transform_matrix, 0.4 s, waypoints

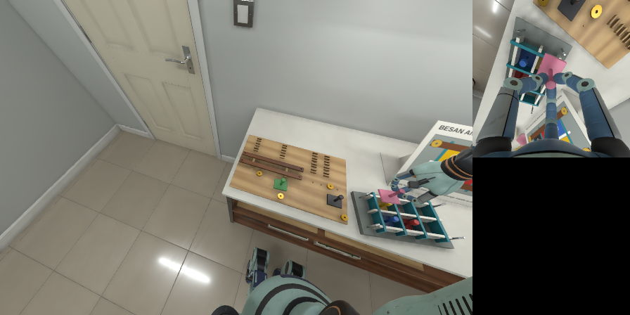R 399 -224 969, 1 1 -100, 100 10 1, 11, tips 0 -14 146, 11 6 146, -12 7 146. Base. Head 19 58. Camera 40 233 1473, 51 18 -84, 33 -94 0
matrix: -0.096 0.995 0.006 0.399 0.995 0.096 0.008 -0.224 0.007 0.007 -1.000 0.969; gripper: 0.011; thumb: 0.000 -0.014 0.146; index: 0.011 0.006 0.146; middle: -0.012 0.007 0.146
base: 0.000 0.000 0.000
head: 0.337 1.004

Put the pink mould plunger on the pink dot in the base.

matrix: -0.118 0.993 0.010 0.409 0.993 0.118 0.001 -0.318 -0.001 0.010 -1.000 0.946; gripper: 0.012; thumb: 0.000 0.007 0.133; index: -0.016 -0.009 0.126; middle: 0.014 -0.009 0.127
